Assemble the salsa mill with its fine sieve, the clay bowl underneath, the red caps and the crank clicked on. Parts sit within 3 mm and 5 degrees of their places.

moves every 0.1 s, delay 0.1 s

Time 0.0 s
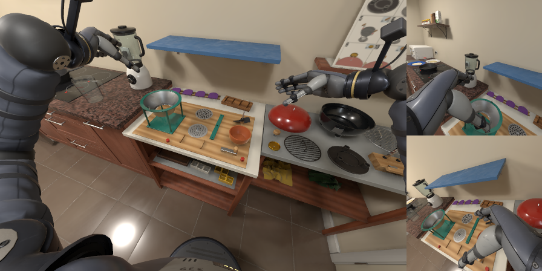C547 R564552345418555515521504598096t515488623i521606624m504606625r487607622l472604602e627582262 L445532363540563566562534430096t515512623i521394624m504394625r487393622l472396602e385567295

hold
R500497500 L500497500
R500490500e500490500 L500490500e500491501
R500481500e500482500 L500482500e500482500
R500476499e500477500 L500476499e500477500
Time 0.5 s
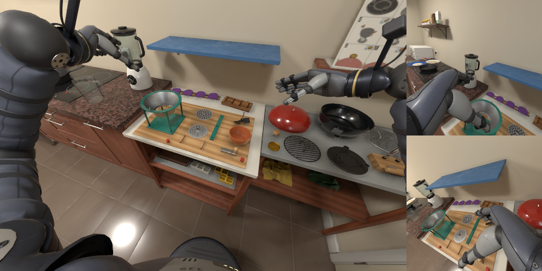C547 R564551345418555515521504598096t515488623i521606624m504606625r487607622l472604602e627582262 L444532363540563566562534430096t515512623i521394624m504394625r487393622l472396602e385568295

R500476499e500477501 L500476499e500477501
R500480500e500480500 L500480500e500479500
R500488500e500486498 L500488500e498485497
Re500494498
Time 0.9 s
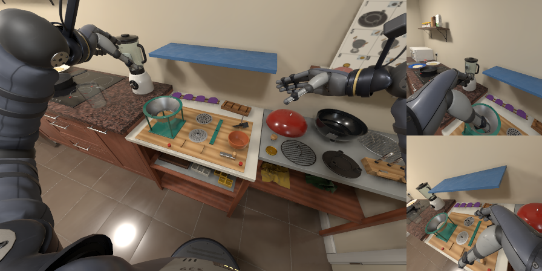C547 R564551345418555515521504598096t515488623i521606624m504606625r487607622l472604602e627582263 L445532363540563566562534430096t515512623i521394624m504394625r487393622l472396602e385567295

R500500500
hold
hold
hold
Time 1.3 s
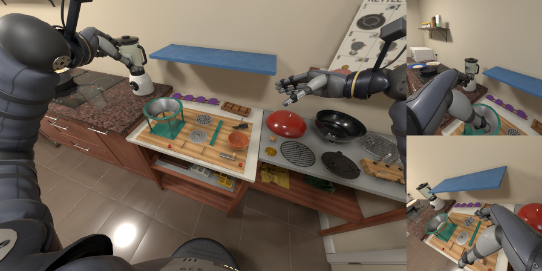C547 R564552345418555515521504598096t515488623i521606624m504606625r487607622l472604602e627582262 L444532363540563566562534430096t515512623i521394624m504394625r487393622l472396602e385567295

L500499500 B501500503
B502500512
B505500525
R498500501 B508500540
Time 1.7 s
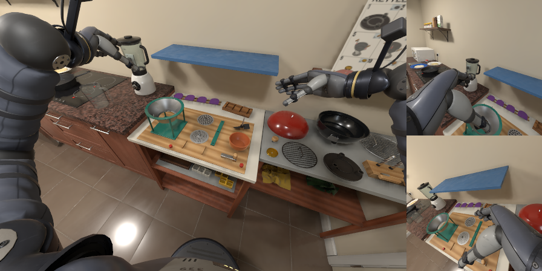C547 R564552345418555515521504598096t515488623i521606624m504606625r487607622l472604602e627582261 L444532363540563566562535430096t515512623i521394624m504394625r487393622l472396602e385567296

L497501501 B511501552
R497500502 L497501501 B513501562
B515501569
L499500499 B516501573
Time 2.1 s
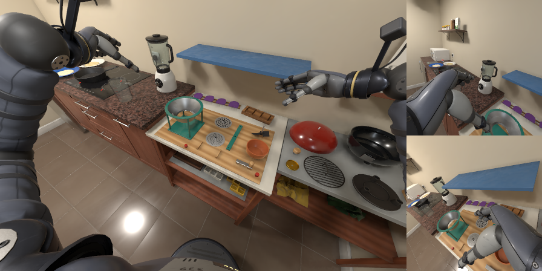C547 R564552345418555515521504598096t515488623i521606624m504606625r487607622l472604602e628582258 L444532362540563566562534430096t515512623i521394624m504394625r487393622l472396602e386566296

B516501575
R499500500 B516501574
B515501570
B514501563
